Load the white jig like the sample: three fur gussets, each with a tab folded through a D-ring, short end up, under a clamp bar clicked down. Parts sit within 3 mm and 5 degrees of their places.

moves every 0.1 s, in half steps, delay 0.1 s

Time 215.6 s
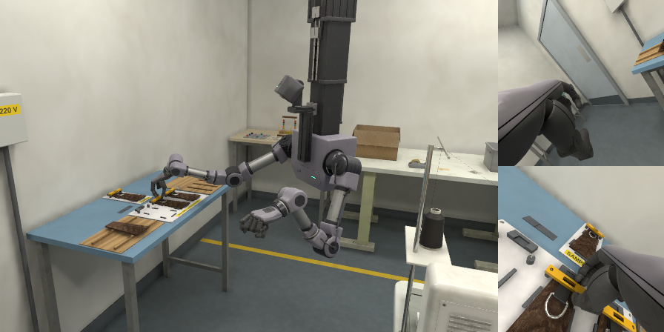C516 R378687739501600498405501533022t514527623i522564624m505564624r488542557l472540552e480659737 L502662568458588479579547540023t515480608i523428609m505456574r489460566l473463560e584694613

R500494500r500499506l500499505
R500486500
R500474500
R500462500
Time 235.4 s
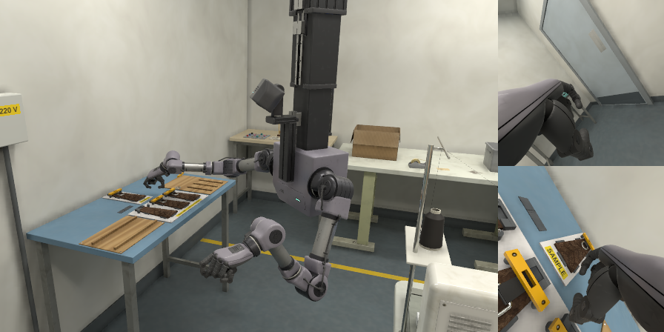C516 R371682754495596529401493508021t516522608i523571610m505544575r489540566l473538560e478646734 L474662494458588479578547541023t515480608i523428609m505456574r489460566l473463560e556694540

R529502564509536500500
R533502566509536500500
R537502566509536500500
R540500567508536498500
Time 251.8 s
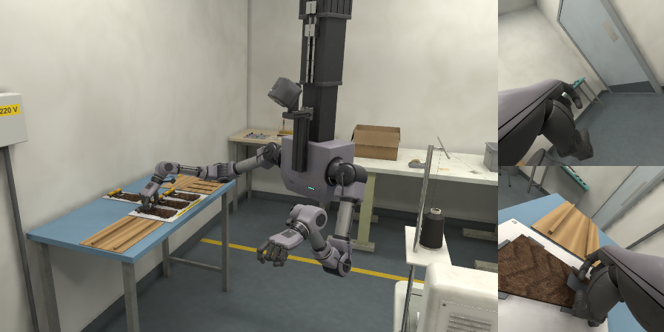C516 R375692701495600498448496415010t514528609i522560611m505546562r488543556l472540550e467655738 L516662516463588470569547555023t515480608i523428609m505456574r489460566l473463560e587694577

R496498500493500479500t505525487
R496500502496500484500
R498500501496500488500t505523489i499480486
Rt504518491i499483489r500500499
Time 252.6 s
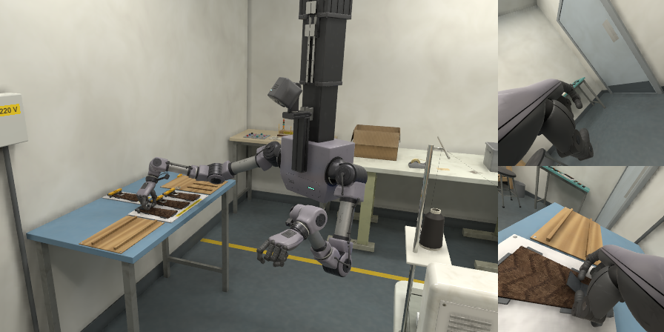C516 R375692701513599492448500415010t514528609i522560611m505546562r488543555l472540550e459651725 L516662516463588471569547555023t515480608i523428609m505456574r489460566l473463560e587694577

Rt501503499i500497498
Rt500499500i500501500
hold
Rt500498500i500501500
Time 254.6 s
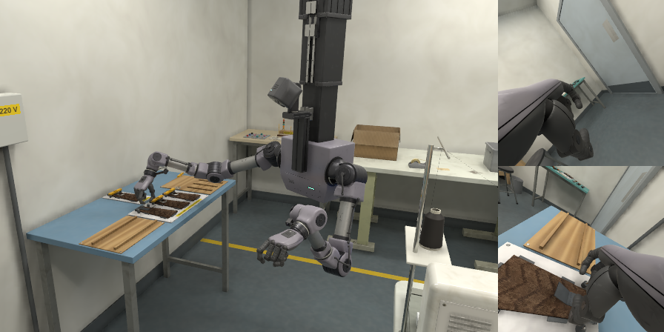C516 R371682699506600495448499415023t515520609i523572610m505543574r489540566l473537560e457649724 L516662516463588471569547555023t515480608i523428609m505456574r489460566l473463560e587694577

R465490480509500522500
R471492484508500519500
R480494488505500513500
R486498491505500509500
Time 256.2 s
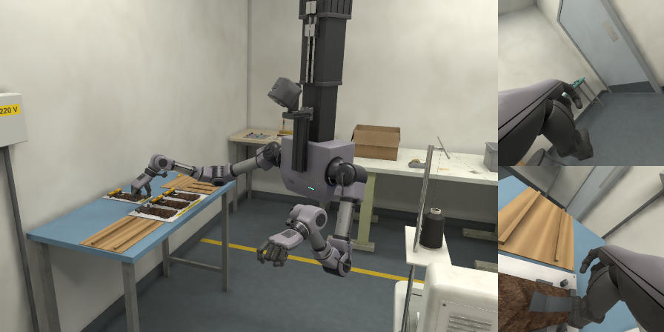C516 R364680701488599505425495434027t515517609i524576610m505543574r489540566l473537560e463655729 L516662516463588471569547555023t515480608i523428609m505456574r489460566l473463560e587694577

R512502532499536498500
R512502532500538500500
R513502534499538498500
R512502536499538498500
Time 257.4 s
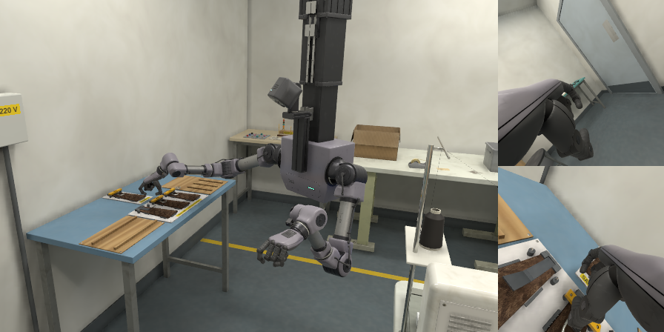C516 R372681724497600508401495513027t515517609i524576610m505543574r489540566l473537560e473651749 L516662516463588471569547555023t515480608i523428609m505456574r489460566l473463560e587694577

R515504537497536499500
R514502540498536501500
R515500542500536500500
R516502544500538500500
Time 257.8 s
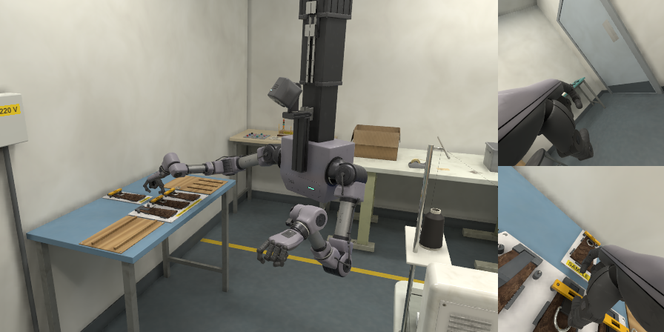C516 R375681733499600507408496540027t515517609i524576610m505543574r489540566l473537560e474648752 L516662516463588471569547555023t515480608i523428609m505456574r489460566l473463560e587694577

R516502544500538500500
R516502544497538499500
R516502544498536501500
R516500544500536500500
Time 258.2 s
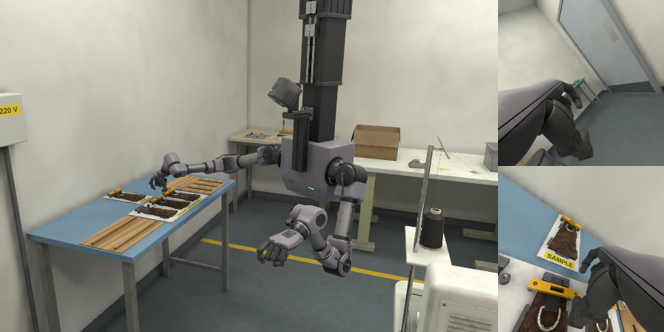C516 R379682743500600506424497565027t515517609i524576610m505543574r489540566l473537560e475646754 L516662516463588471569547555023t515480608i523428609m505456574r489460566l473463560e587694577

R517502545500538500500
R519502544498536501500
R518502547498536501500
R518500547500536500500
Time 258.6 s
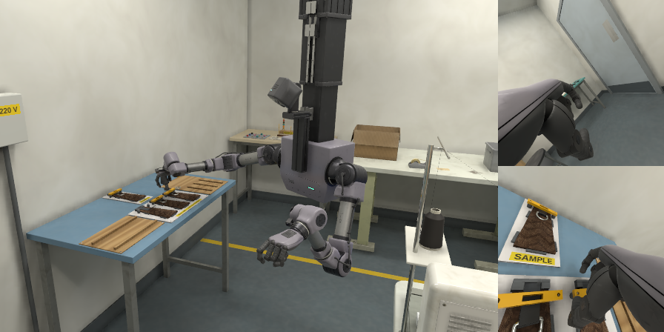C516 R382682752501600505445497583027t515517609i524576610m505543574r489540566l473537560e475643756 L516662516463588471569547555023t515480608i523428609m505456574r489460566l473463560e587694577

R517502545500538500500
R518502547500538500500
R520502546500536500500
R520500551501536502500
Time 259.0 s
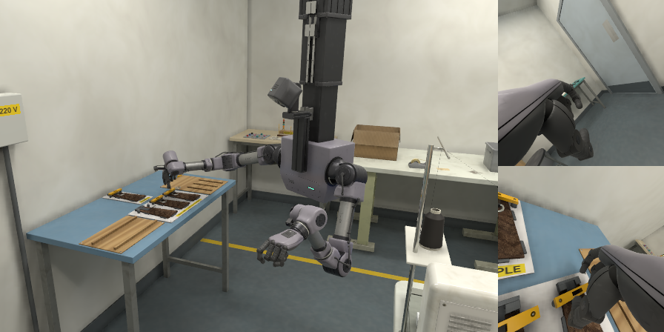C516 R386683762502600503470497595027t515517609i524576610m505543574r489540566l473537560e474643755 L516662516463588471569547555023t515480608i523428609m505456574r489460566l473463560e587694577

R520502551501536502500
R520502551500538500500
R520502551498538501500
R519502549499536503500
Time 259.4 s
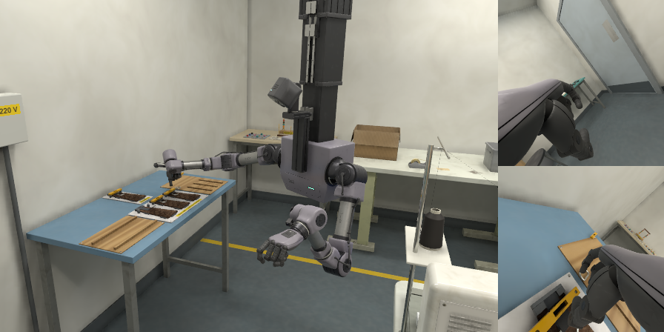C516 R390683774502600503498497600027t515517609i524576610m505543574r489540566l473537560e473644753 L516662516463588471569547555023t515480608i523428609m505456574r489460566l473463560e587694577

R520500551501536502500
R518502547503534501500
R514502540503530501500
R512502532501524502500
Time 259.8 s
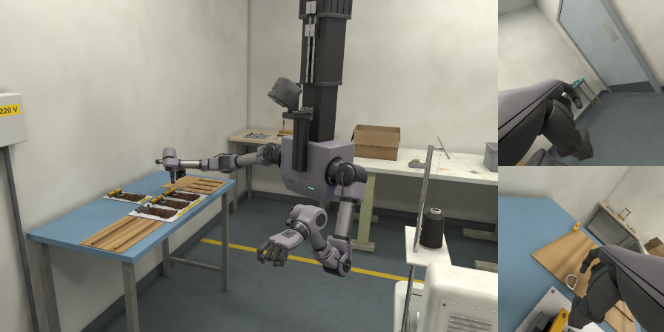C516 R394683785501600502526498597027t515517609i524576610m505543574r489540566l473537560e470645749 L516662516463588471569547555023t515480608i523428609m505456574r489460566l473463560e587694577

R510500524500516500500
R507500517502510499500
R504502507502506499500
hold
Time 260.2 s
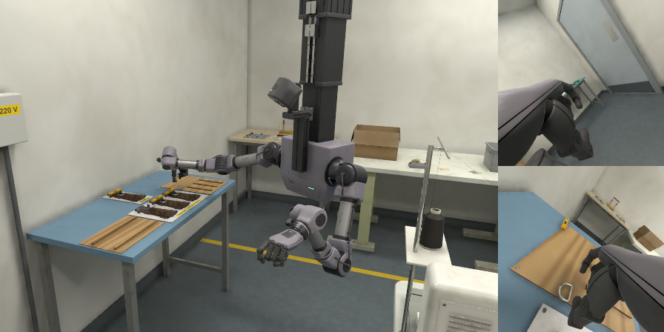C516 R397683790501600502539498592027t515517609i524576610m505543574r489540566l473537560e466645744 L516662516463588471569547555023t515480608i523428609m505456574r489460566l473463560e587694577

R500500500
hold
R500502500
R499514498501498502500
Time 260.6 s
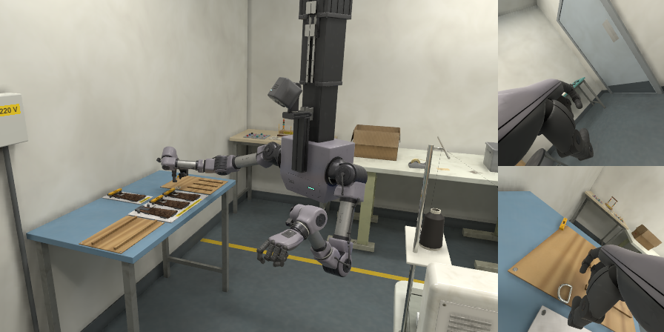C516 R397683790501600502540497592027t515517609i524576610m505543574r489540566l473537560e466645744 L516662516463588471569547555023t515480608i523428609m505456574r489460566l473463560e587694577

R500528500501496502500
R500538500498496501500
R500542500498496501500
R499536498
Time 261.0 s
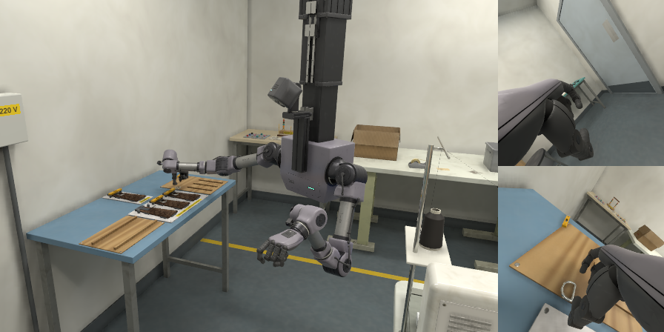C516 R397688790500600503538497593027t515517609i524576610m505543574r489540566l473537560e467647745 L516662516463588471569547555023t515480608i523428609m505456574r489460566l473463560e587694577

R500526500500498500500
R500518500
R498514501
R498508501
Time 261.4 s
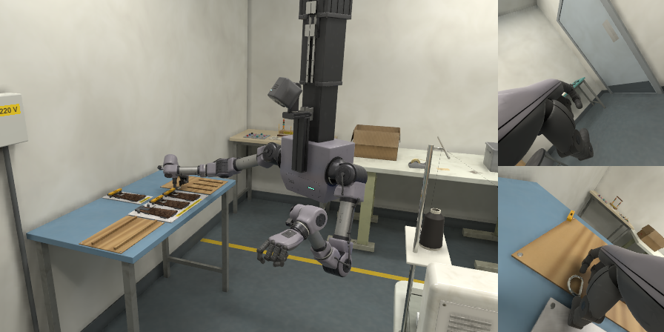C516 R397695790500600502536498593027t515517609i524576610m505543574r489540566l473537560e468649744 L516662516463588471569547555023t515480608i523428609m505456574r489460566l473463560e587694577

hold
hold
Rt500504500i500499500
Rt500507500i499495500
hold
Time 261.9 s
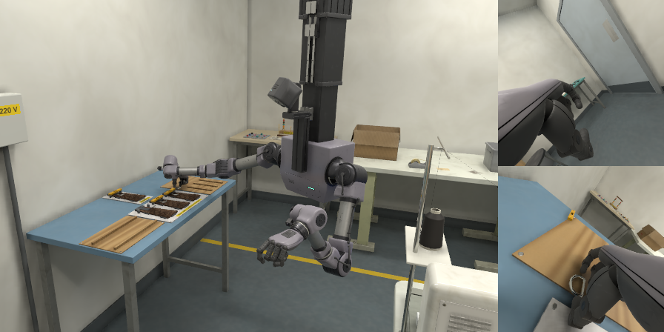C516 R397696791500600502536498593027t515518609i524575609m505543574r489540566l473537560e467650743 L516662516463588471569547555023t515480608i523428609m505456574r489460566l473463560e587694577

hold
Rt500498500i499496501
R502502499t500498499i500499500
Rt501501499i500497499m500500498r500500498l500500498
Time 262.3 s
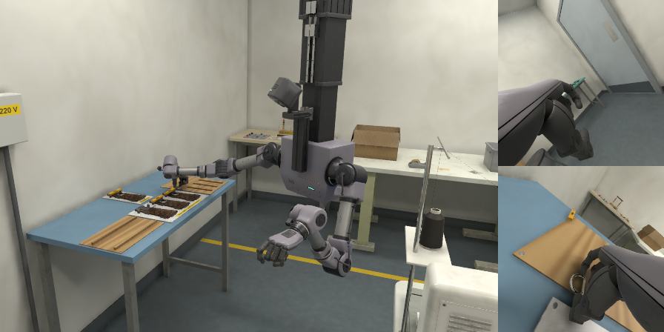C516 R396696790500600502536498593020t515522609i523571609m505543574r489540566l473537560e467650743 L516662516463588471569547555023t515480608i523428609m505456574r489460566l473463560e587694577

Rt501503499m500500497r500500497
Rt501505499i500496499m500500497l500500497
R500500500m500500497r500500497
R500498500t500504500m500500497r500500497l500500498
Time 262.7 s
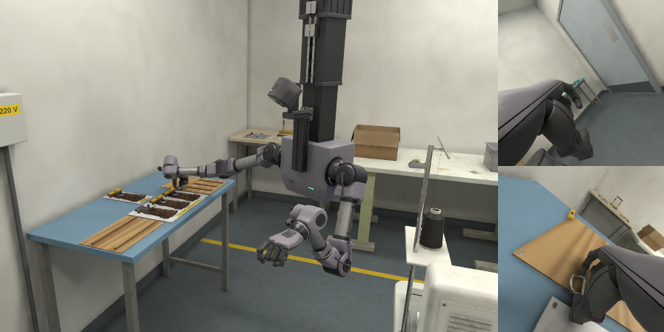C516 R397696790500600502536498593019t516522608i523569609m505543571r489540563l473537558e468650743 L516662516463588471569547555023t515480608i523428609m505456574r489460566l473463560e587694577

Rm500500497l500500498
Rt500504499i500496499m500500497r500501498l500500498
R500492500r500501498l500501498
R500482500
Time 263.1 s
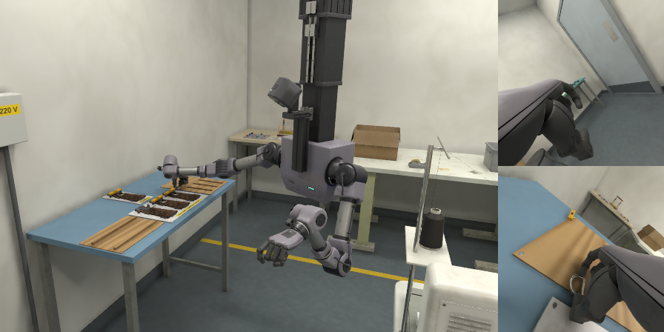C516 R396696790500600502536498593019t515523608i523569609m505543568r489540560l473537555e468650743 L516662516463588471569547555023t515480608i523428609m505456574r489460566l473463560e587694577

R501470502t501505499i500495499m500501498r500501498l500501498
R500458500
R497450490499492498500
R491450478499484498500m500501498r500501498l500501499
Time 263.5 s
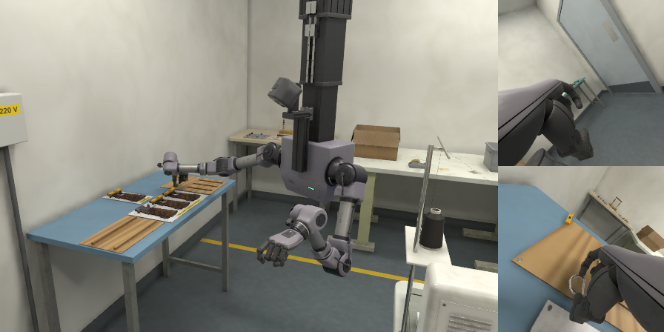C516 R397690790500600502536498593019t515523608i523569610m505544565r488542558l473539553e468647746 L516662516463588471569547555023t515480608i523428609m505456574r489460566l473463560e587694577

R486468464501474497500
R482488453500466496500
R480498449497462495500
R478498449498462496500m500500499l500501499
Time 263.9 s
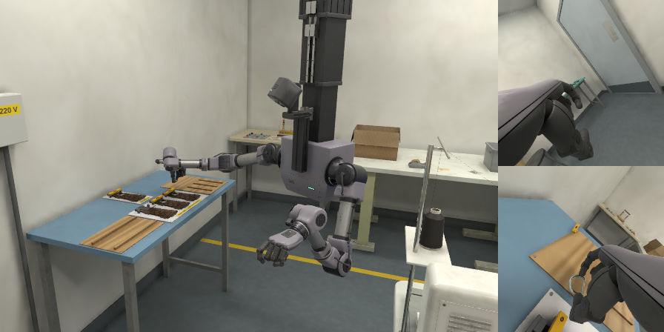C516 R394682783502600503518497598019t515523609i523568610m505545564r488543556l472539552e471644751 L516662516463588471569547555023t515480608i523428609m505456574r489460566l473463560e587694577

R479498450501462497500
R480500449500462496500
R482498448500462496500
R482498448501462497500
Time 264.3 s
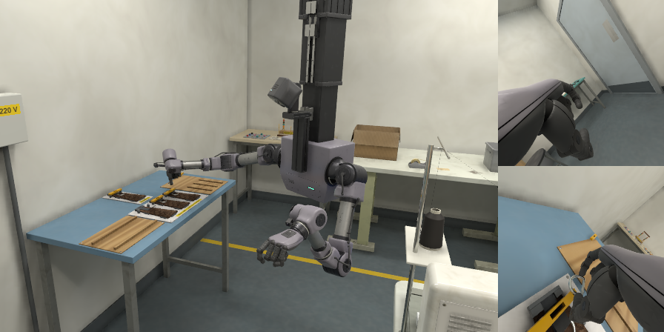C516 R390682773504600504493497600019t515523609i523568610m505545563r488543556l472540551e473644753 L516662516463588471569547555023t515480608i523428609m505456574r489460566l473463560e587694577

R483498450501464497500
R484500452500464496500
R483500450500462496500
R484498452501462497500
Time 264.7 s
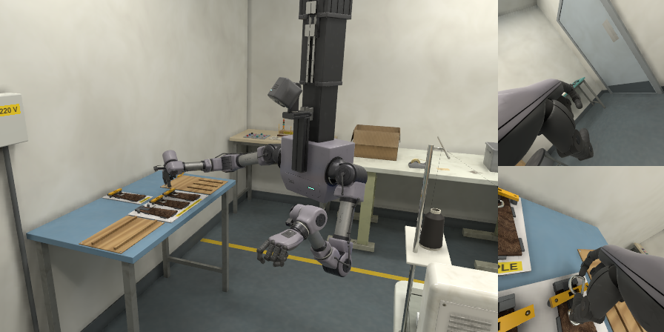C516 R386682761506600506461497592019t515523609i523569610m505545563r488543556l472540551e474645753 L516662516463588471569547555023t515480608i523428609m505456574r489460566l473463560e587694577

R487498453502462499500
R487498453504462498500
R487498453503464496500
R487498450501464497500
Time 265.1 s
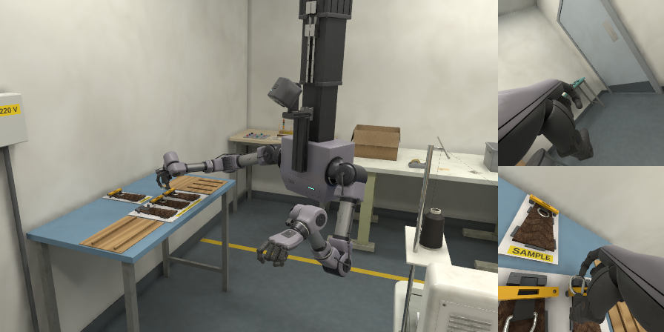C516 R383681751506599510436496577019t515523609i523569610m505545563r488543556l472540551e474646753 L516662516463588471569547555023t515480608i523428609m505456574r489460566l473463560e587694577

R490498451502462499500
R492498455504462498500
R493498456504462498500
R491498453502462499500
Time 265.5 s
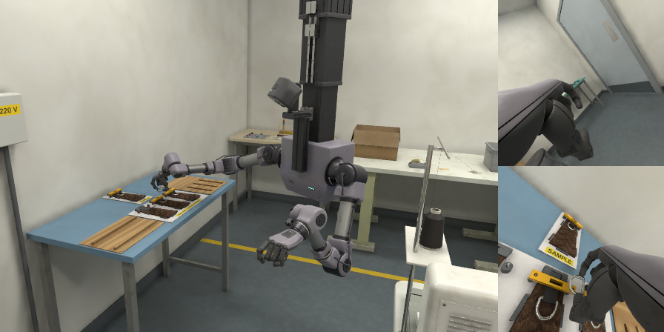C516 R381681740505599514417496556019t515523609i523569610m505545563r488543556l472540551e474648753 L516662516463588471569547555023t515480608i523428609m505456574r489460566l473463560e587694577

R492498455503462501500
R494500454504462500500
R496500454504462498500
R496498454502462499500
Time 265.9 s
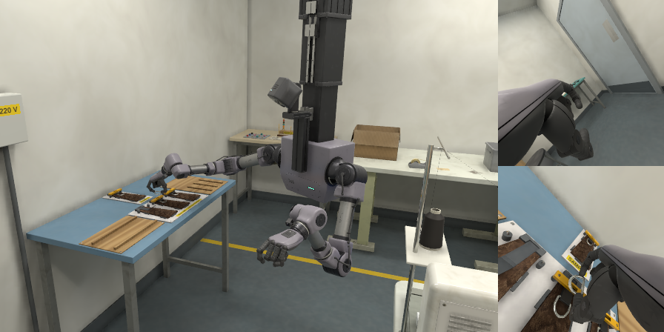C516 R379681730501598518405495529019t515523609i523568610m505545563r488543556l472540551e475649752 L516662516463588471569547555023t515480608i523428609m505456574r489460566l473463560e587694577

R496498457503464501500
R497498456503464501500
R499500455503462501500
R498498458504462500500
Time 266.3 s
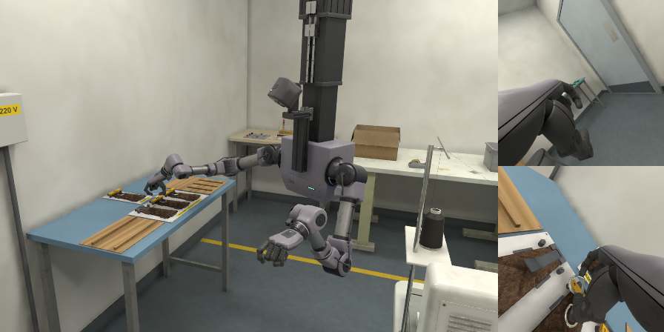C516 R378680722496598520400495505019t515523609i523568610m505545563r488543556l472540551e475650752 L516662516463588471569547555023t515480608i523428609m505456574r489460566l473463560e587694577

R500498457503462501500
R500498457504462503500
R502498461504462503500
R503498458503462501500
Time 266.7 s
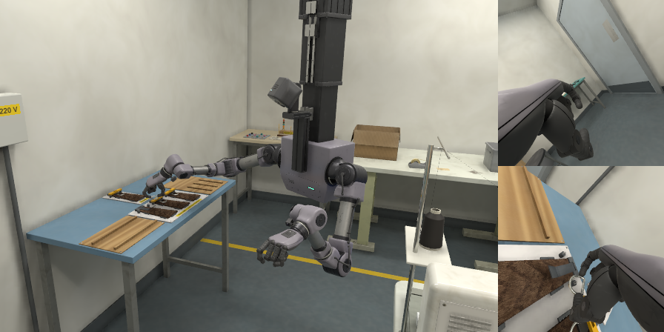C516 R378680711489597521404495472019t515523609i523569610m505545563r488543556l472540551e475651751 L516662516463588471569547555023t515480608i523428609m505456574r489460566l473463560e587694577

R504498460503462501500
R504500460502462504500
R505498461502462504500
R507498462501464502500
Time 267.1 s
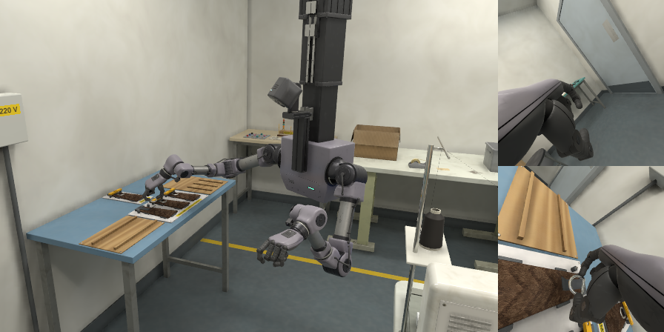C516 R378680702481596519416494446019t515523609i523569610m505545563r488543556l472540551e474652750 L516662516463588470569547555023t515480608i523428609m505456574r489460566l473463560e587694577

R506498461502462504500
R506500461502462504500
R507498462502464504500
R507498465502464504500
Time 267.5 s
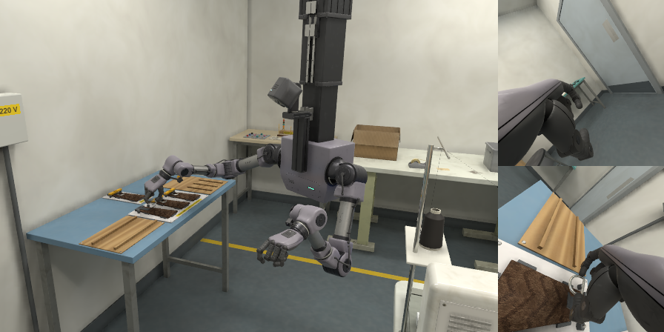C516 R380679693474596514435494424019t515523609i523568610m505545563r488543556l472540551e474653748 L516662516463588470569547555023t515480608i523428609m505456574r489460566l473463560e587694577

R508498471501470502500
R506498477501476502500
R502500483500482500500
R502500487500488500500
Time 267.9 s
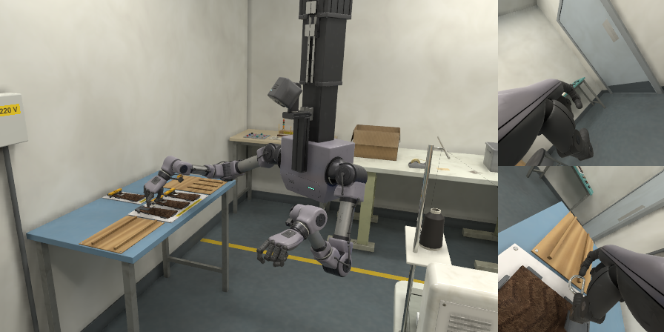C516 R381679687469595509454494411019t515523609i523568610m505545563r488543556l472540551e472655745 L516662516463588471569547555023t515480608i523428609m505456574r489460566l473463560e587694577

hold
hold
R500500500
hold
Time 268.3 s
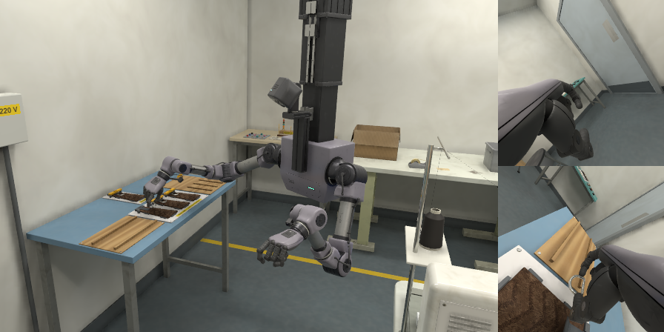C516 R381679685469595508459494409019t515523609i523568610m505545563r488543556l472540551e472656744 L516662516463588471569547555023t515480608i523428609m505456574r489460566l473463560e587694577

B500500499
B496497490
B490493478
B486491472
B489493478
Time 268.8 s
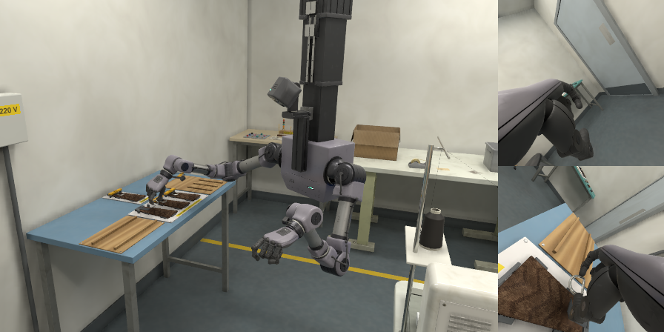C516 R383679696469595509455494411019t515523609i523569610m505545563r488543556l472540551e475656749 L511662521462588472571547552023t515480608i523428609m505456574r489460566l473463560e585694579

hold
hold
hold
hold
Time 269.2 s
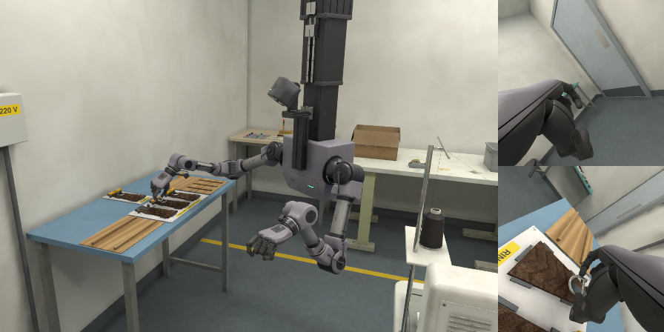C516 R385679703469595509453493412019t515523609i523569610m505545563r488543556l472540551e480656757 L508662525461588473572547550023t515480608i523428609m505456574r489460566l473463560e583694582

Rt500505499i500494497
hold
hold
R495510487499500498500
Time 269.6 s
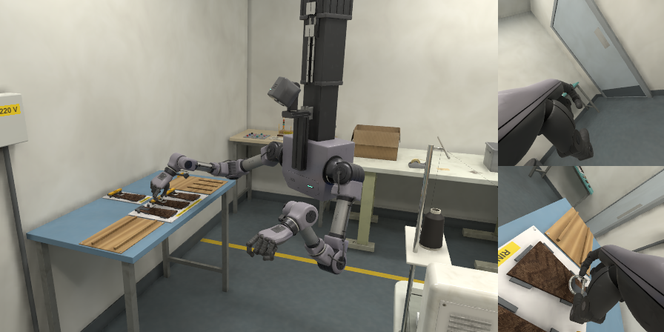C516 R385679704469595510453494412019t515522609i523568609m505545563r488543556l472540551e479656756 L508662526461588473572547551023t515480608i523428609m505456574r489460566l473463560e583694582

R493520479496500497500
R492526472496500497500
R491524475496502497500
R488522486
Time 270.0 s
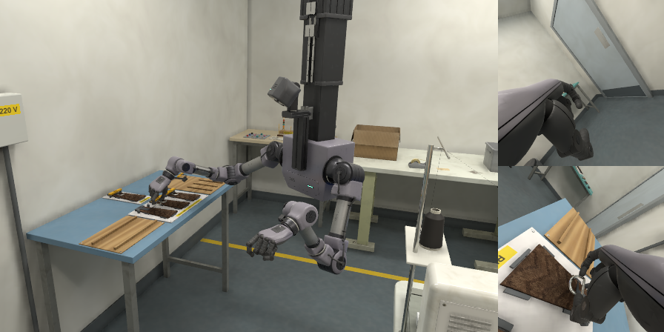C516 R384683699471595507453492412019t515522609i523568609m505545563r488543556l472540551e478661750 L508662526461588473572547551023t515480608i523428609m505456574r489460566l473463560e583694582

R483518498499500498500
R482514505500500496500
R485510506497500495500
R490508503497500495500
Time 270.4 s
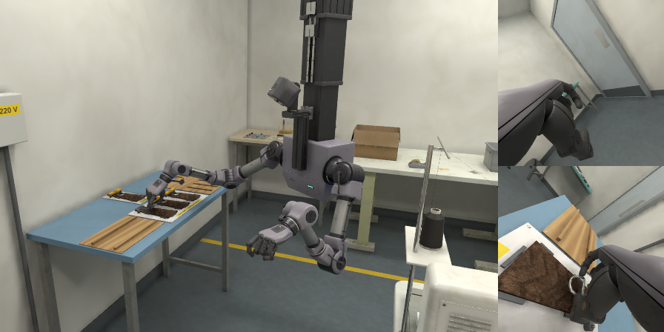C516 R381687698473596507452493413019t515522609i523568609m505545563r488543556l472540551e476664744 L508662526461588473572547551023t515480608i523428609m505456574r489460566l473463560e583694582

R493506504499500494500
R493506504498500492500
R493506504496500493500
R492504502497500495500
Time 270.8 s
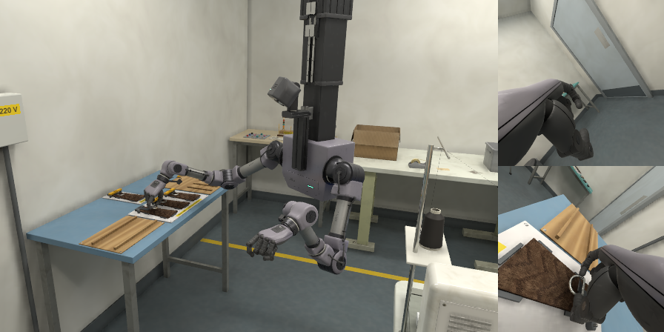C516 R379689699479598504452493413019t515522609i523568609m505545563r488543556l472540551e474664740 L508662526461588473572547551023t515480608i523428609m505456574r489460566l473463560e583694582

R495504503499500494500
R494504501498500492500
R494504501496500493500
R494504501497500495500
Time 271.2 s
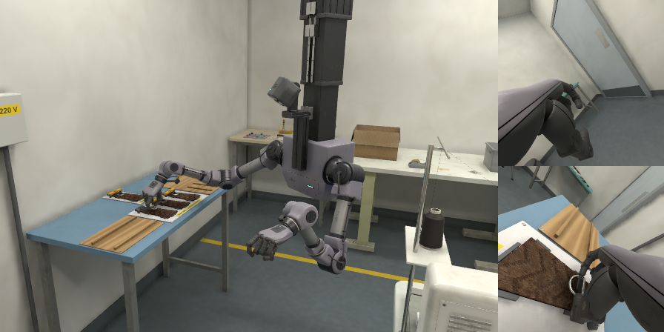C516 R378690699484599502451494413019t515522609i523568609m505545563r488543556l472540551e472663737 L508662526461588473572547551023t515480608i523428609m505456574r489460566l473463560e583694582

R495504503499500494500
R495504503499500494500
R495504503497500495500
R495504503497502495500
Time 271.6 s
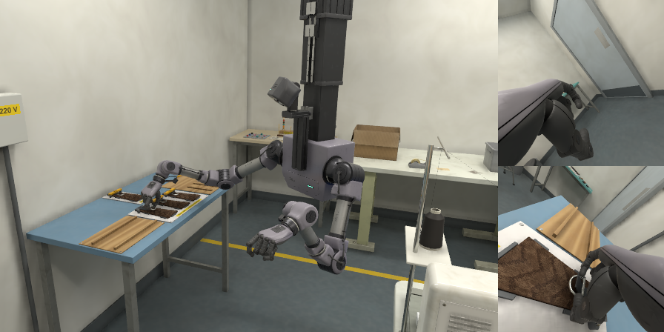C516 R377691700489599501451495413019t515522609i523568609m505545563r488543556l472540551e470662735 L508662526461588473572547551023t515480608i523428609m505456574r489460566l473463560e583694582

R495504503499502494500
R494502501499500494500
R494502501497500495500
R496504502498500496500
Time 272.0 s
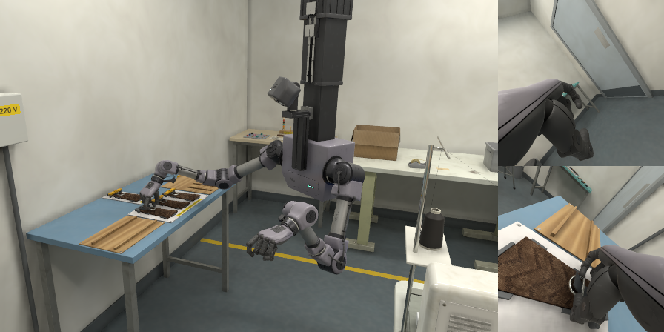C516 R376691700493600499450496413019t515522609i523568609m505545563r488543556l472540551e468660732 L508662526461588473572547551023t515480608i523428609m505456574r489460566l473463560e583694582

R496504502498500496500
R496502502498500496500
R494500501498500496500
R495500503500500496500
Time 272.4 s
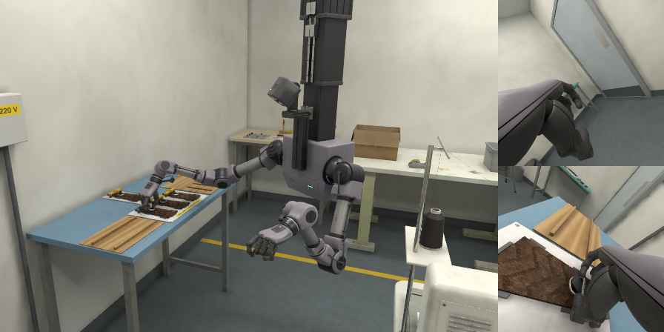C516 R375692701496600498450496413019t515522609i523568609m505545563r488543556l472540551e466659730 L508662526461588473572547551023t515480608i523428609m505456574r489460566l473463560e583694582

R495502503500500496500
R496502502
R496502502499500498500
R496502502498500496500
